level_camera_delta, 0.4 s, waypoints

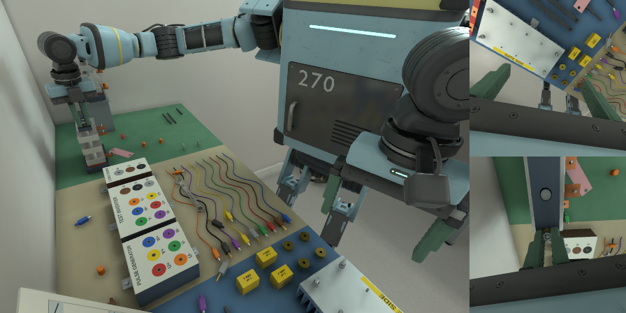R -446 347 666, 0 100 0, 75 0 66, 12. L 199 261 223, 0 100 0, -78 0 63, 110. Base. Camera 529, 2 56 83, 100 -4 0

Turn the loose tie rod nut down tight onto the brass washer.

R499499500500600500488 L500500500 B500500500
